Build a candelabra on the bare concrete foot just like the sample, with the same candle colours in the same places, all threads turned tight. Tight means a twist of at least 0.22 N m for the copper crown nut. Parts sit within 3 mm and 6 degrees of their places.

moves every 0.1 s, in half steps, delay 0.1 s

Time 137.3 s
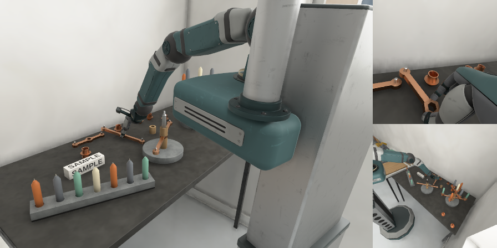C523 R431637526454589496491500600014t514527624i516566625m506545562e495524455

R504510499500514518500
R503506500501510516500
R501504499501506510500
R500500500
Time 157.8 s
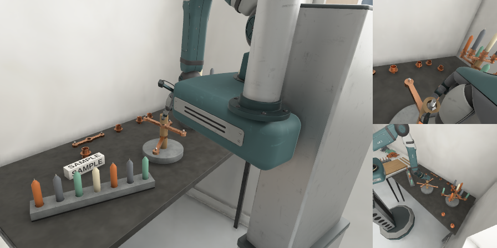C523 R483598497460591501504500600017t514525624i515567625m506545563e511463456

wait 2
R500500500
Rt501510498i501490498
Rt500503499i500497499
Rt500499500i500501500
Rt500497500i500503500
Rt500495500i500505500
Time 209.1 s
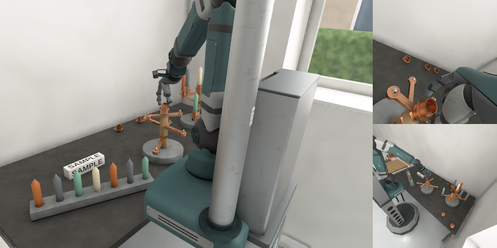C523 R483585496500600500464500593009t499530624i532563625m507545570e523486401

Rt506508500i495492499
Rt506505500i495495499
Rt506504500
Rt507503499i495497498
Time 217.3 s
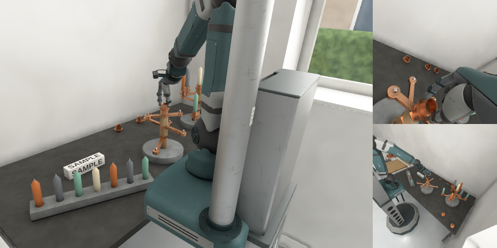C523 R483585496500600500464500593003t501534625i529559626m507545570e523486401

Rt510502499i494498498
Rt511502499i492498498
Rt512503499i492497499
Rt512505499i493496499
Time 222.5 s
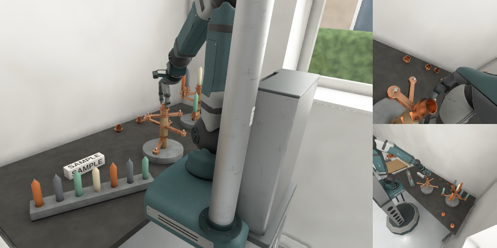C523 R483585496500600500464500593019t512523624i519569626m507545570e523486401

Rt497508500i502492499
Rt505508500i497492499
Rt507508499i495492498
Rt507505500i496495499
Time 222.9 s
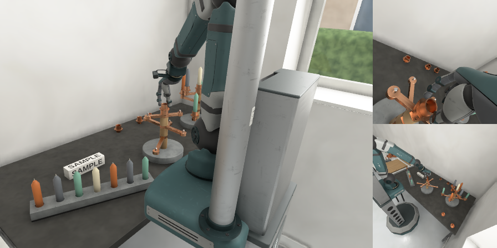C523 R483585496500600500464500593004t499533624i531559625m507545570e523486401

Rt506504500
Rt506503500i496496499
Rt507503500
Ri496496498
Rt508503499i496496498
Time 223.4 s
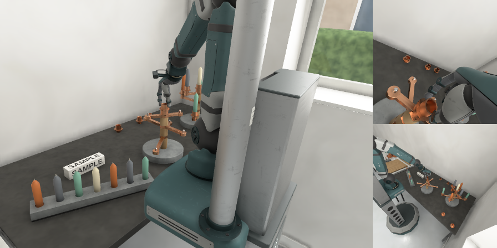C523 R483585496500600500464500593005t501533624i528560626m507545570e523486401

Rt508504499i496496498
Rt508504499i496496498
hold
Rt502499500i500501500
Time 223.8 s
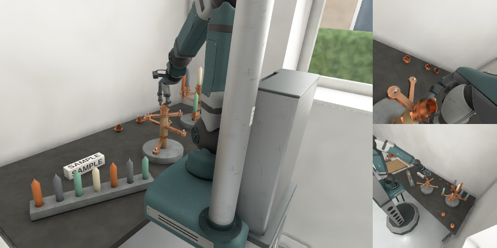C523 R483585496500600500464500593009t504530624i525562626m507545570e523486401

Rt499497500i502504500
hold
Rt497499500i503501500
Rt495502500i505498500
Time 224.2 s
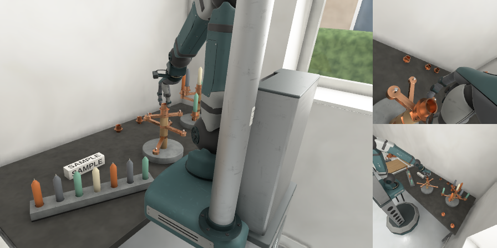C523 R483585496500600500464500593013t504527624i526566625m507545570e523486401

Rt494504500i506496500
Rt496505500i504495500
R500502500t500505500i501495500
Rt504507500i497493499
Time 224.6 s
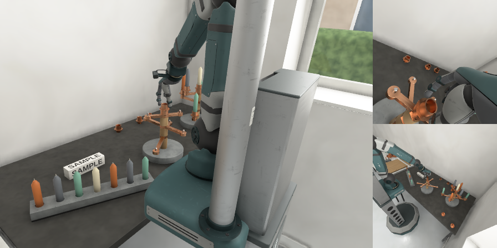C523 R483585496500600500464500593009t498530624i532563626m507545570e523486401

Rt506507500i495492499
Rt506505500i495495499
Rt506504500
hold
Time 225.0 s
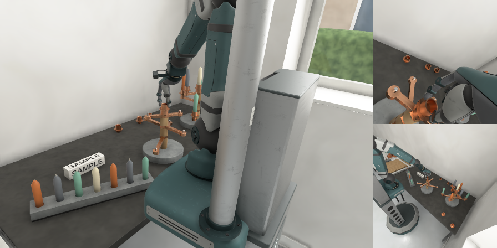C523 R483585496500600500464500593003t500533624i530559626m507545570e523486401

hold
hold
Rt506504500i497496498
hold
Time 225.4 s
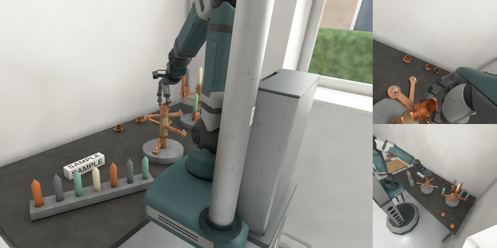C523 R483585496500600500464500593004t501533624i528559626m507545570e523486401

hold
hold
Rt504505499
Rt502502499i500498499
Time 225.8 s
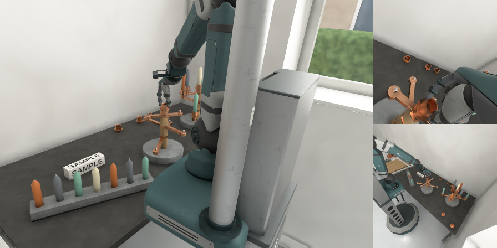C523 R483585496500600500464500593005t501532624i527560626m507545570e523486401

Rt499498500i503502500
Rt498497500i503503500
Rt501495500i499505500
Rt507493500i493506500
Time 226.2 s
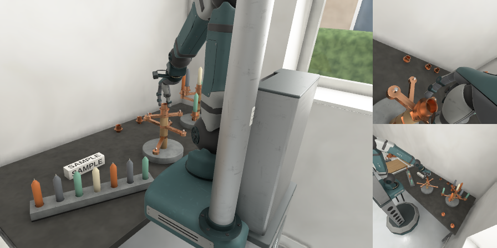C523 R483585496500600500464500593008t500530624i530563625m507545570e523486401

Rt513493500i488506500
Rt514495500i488504500
Rt499501500i501500500m500500501
Rt503500500i497501500m500499504
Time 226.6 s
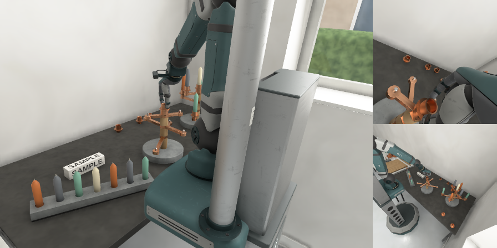C523 R483585496500600500464500593019t513523624i518569625m507545570e523486401

Ri497501500m499499505
Rt505496500i496504500
R501502499i498503500
R502504496
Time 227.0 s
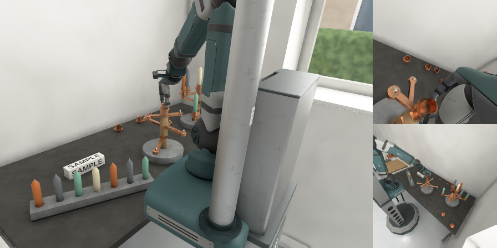C523 R483585496500600500464500593020t514522624i516571626m506544574e523486401

Ri499501500
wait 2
Rt500505500i499494500
hold
Rt500505500i500494500
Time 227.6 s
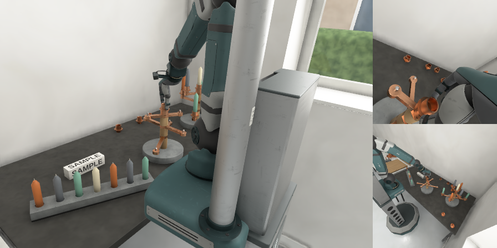C523 R483586496500600500464500593021t515521624i515572626m506544575e523486401

Rt500504500i500496500
Rt500504500i500498499
Rt500504500
Rt500501500
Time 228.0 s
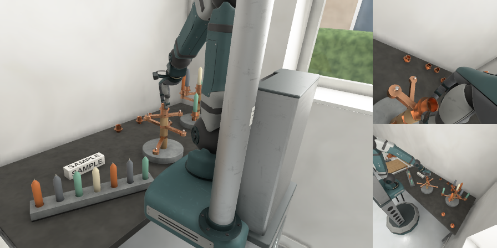C523 R483586496500600500464500593013t515527624i515568626m506544575e523486401

Rt501503499i501492499m500500499
Rt501508498i502487498m500500497
Rt501512496i502484496
Rm500500497
R500500497t501512497i502485496m500500497
Rm500500497
Rm500500497
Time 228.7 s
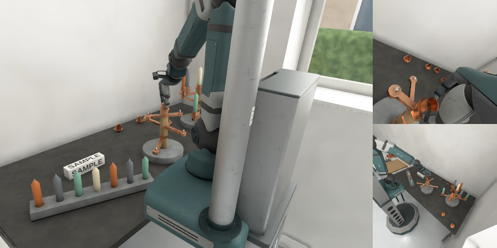C523 R483586496500600500464500593011t515529624i515566626m506544571e523486401

Rm500500497
hold
Rm500500497
hold
Rm500500497
hold
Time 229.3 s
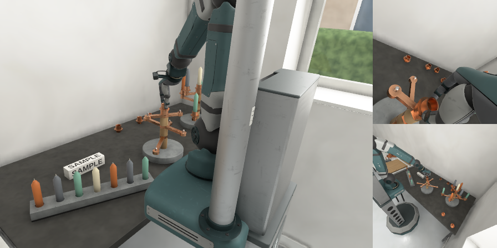C523 R483586496500600500464500593011t515529624i515566626m506544565e523486401

hold
Rt502512497m500501499
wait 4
Rt501508498i501492498m500500501
Rt500497500i500503500m500500502
Rt498495500i501505500m500500503
Rt493497500i506503500m500500503
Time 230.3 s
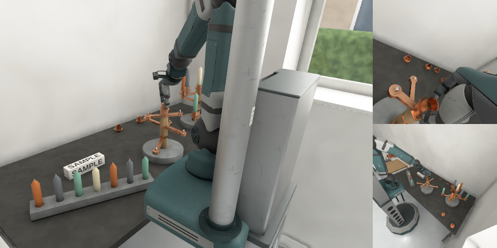C523 R483586496500600500464500593012t515529624i515568626m506545564e523486401

Rt487501500i512498500
Rt485506500i515493500m500500502
Rt489508500i511492500
Rt498510500i503491499m500500502
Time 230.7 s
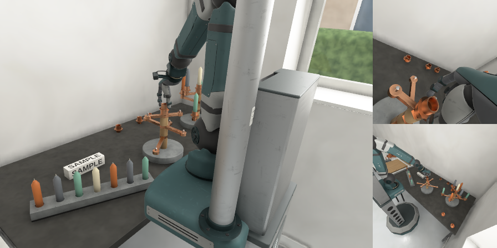C523 R483586496500600500464500593012t501529624i529566626m506545567e523486401

Rt507513499i496488497
Rt511514498i492486496
Rt512508499i493489497
Ri494490497
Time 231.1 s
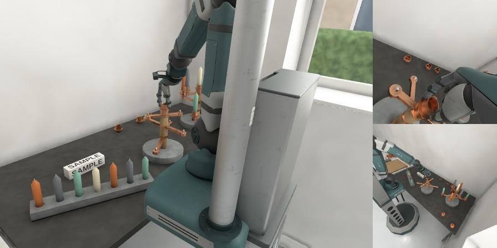C523 R483586496500600500464500593002t501536624i530560626m506545569e523486401

Rt512508498i494490496m500500501
Rt512509497i493490496
Rt513510497i492490496
Rt513512496i492489496
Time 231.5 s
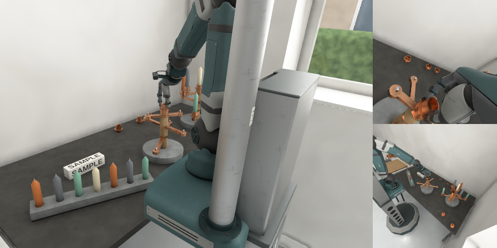C523 R483586496500600500464500593006t504533624i527562626m506545569e523486401

Rt513513496i494487496
Rt511514495i495486496
Rt509515495
Rt503499499i497500499
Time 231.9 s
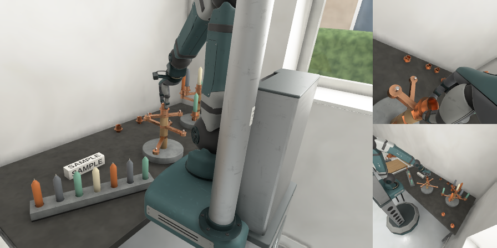C523 R483586496500600500464500593011t515530625i516567626m506545570e523486401

Rt501496500i499503500
Rt500495500i499504500
Rt496497500i504503500
Rt489500500i511500500
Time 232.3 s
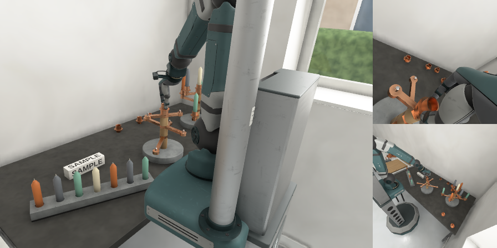C523 R483586496500600500464500593017t516526624i514570626m506545570e523486401

Rt484505500i516495500
Rt484508500i514492500
Rt493509499i507491499
Rt503512499i498489498
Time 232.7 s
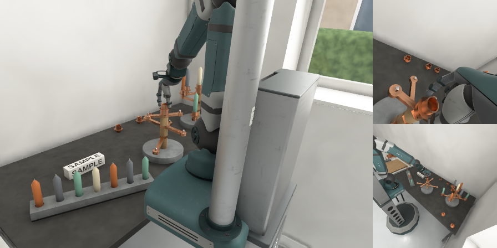C523 R483586496500600500464500593010t499530625i531565626m506545570e523486401

Rt510514498i493486496
Rt512509500i493489497
Rt512508499
Rt512508499i494490497
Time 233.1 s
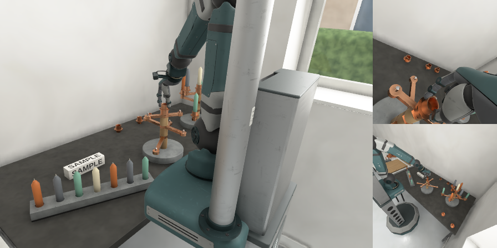C523 R483586496500600500464500593002t501536624i530560626m506545570e523486401

Rt512509497i493490496
Rt512510497i492490496
Rt513511496i492489495
Rt513512495i493488495
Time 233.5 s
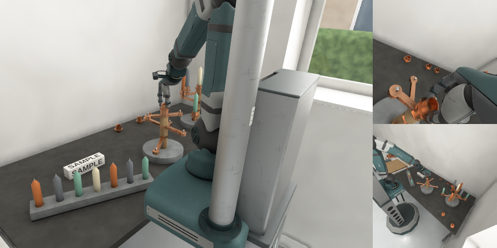C523 R483586496500600500464500593008t506532625i524564626m506545570e523486401

Rt512514495i495487495
Rt510515495i497486496
Rt504500500i497500500
Rt502497500i498502500
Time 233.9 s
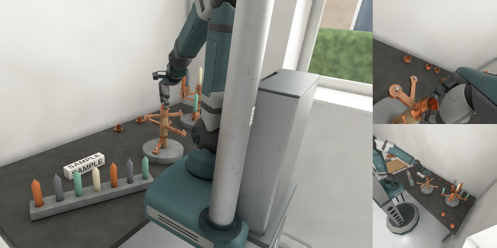C523 R483586496500600500464500593011t515530624i516567626m506545570e523486401

Rt501495500i499504500
Rt499496500i501503500
Rt492498500i507501500
Rt485503500i513497500
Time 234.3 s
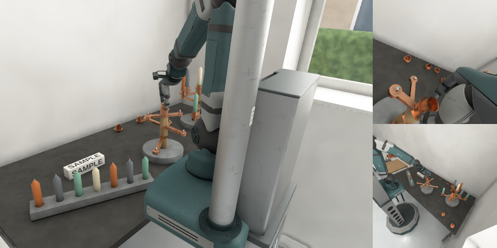C523 R483586496500600500464500593018t516525624i515571626m506545570e523486401

Rt483507500i515493500
Rt489509499i511491499
Rt499511499i502490498
Rt508513499i495487497
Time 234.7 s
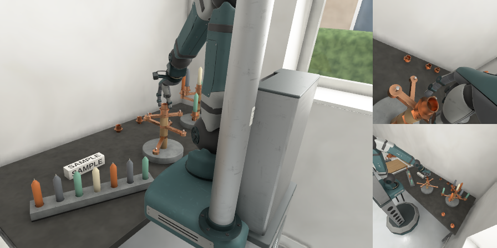C523 R483586496500600500464500593007t498532624i532563626m506545570e523486401

Rt511514498i492486496
Rt512508500i494490498
Rt512508499i494490497
Rt513508498i494490496
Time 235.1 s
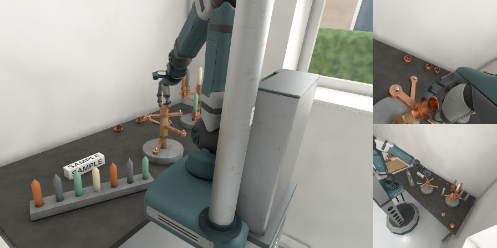C523 R483586496500600500464500593003t502535624i529561626m506545570e523486401

Rt513509497i493490496
Rt513510496i492490495
Rt513512496i492489496
Rt513513496i494487496
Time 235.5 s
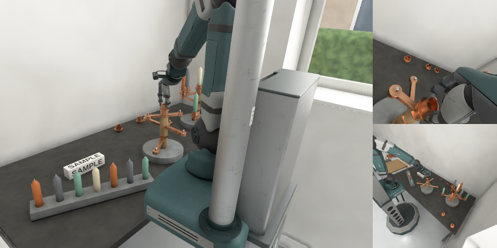C523 R483586496500600500464500593008t506532624i524564626m506545570e523486401

Rt511514495i496486496
Rt509515495
Rt503498500i497501500
Rt502495500i499504500
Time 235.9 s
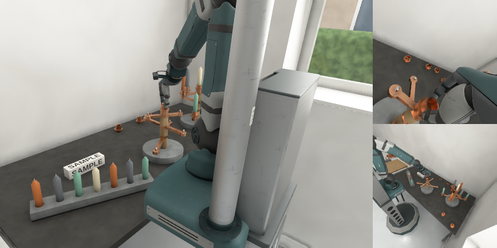C523 R483586496500600500464500593011t516530624i515567626m506545570e523486401

Rt500495500i499504500
Rt495497500i505502500
Rt487501500i511499500
Rt483506500i515494500
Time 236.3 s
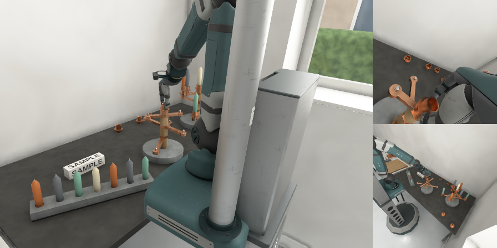C523 R483586496500600500464500593018t514525624i517571626m506545570e523486401

Rt485508499i513492499
Rt495510499i506491499
Rt505512499i497488498
Rt511514499i493486497
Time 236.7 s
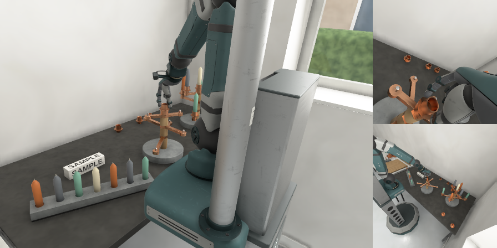C523 R483586496500600500464500593005t498534624i532562626m506545570e523486401

Rt512509500i493489497
Rt512508499
Rt513508498i494490496
Rt513509498i493490496
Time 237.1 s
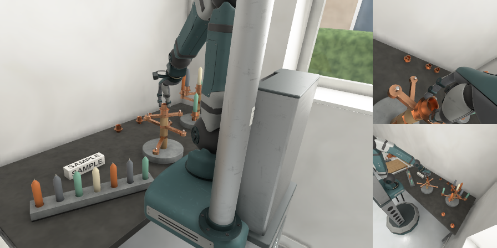C523 R483586496500600500464500593003t502535624i528561626m506545570e523486401

Rt513510497i492490495
Rt513511496i492489495
Rt513512495i493488495
Rt512513495i495486496
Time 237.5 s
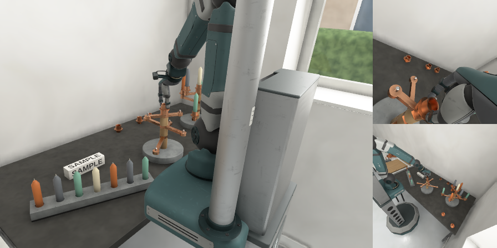C523 R483586496500600500464500593009t507531624i522565626m506545570e523486401

Rt510514495
Rt504499500i498500500
Rt502496500i499503500
Rt501495500i499504500
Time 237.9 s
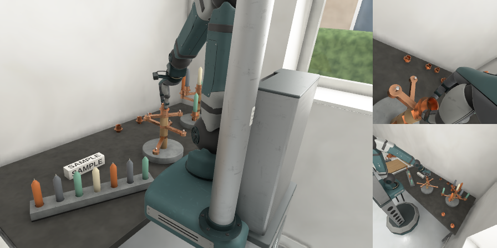C523 R483586496500600500464500593013t516529624i515568626m506545570e523486401

Rt497496500i502503500
Rt490499500i509500500
Rt484504500i514496500
Rt484508500i515492500
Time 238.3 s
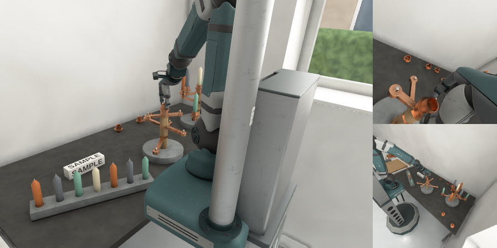C523 R483586496500600500464500593018t510525624i520571626m506545570e523486401

Rt491509500i509491499
Rt501511499i500489498
Rt509514499i493487497
Rt511514498i492486496
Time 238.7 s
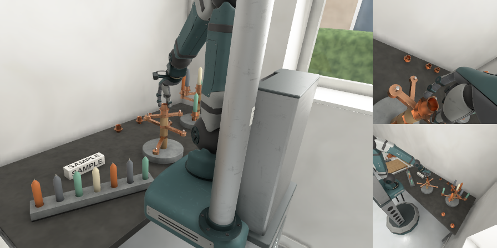C523 R483586496500600500464500593002t500535624i531560625m506545570e523486401

Rt512508499i494490497
Rt513508499
Rt514508498i494490496
Rt513509497i493490496
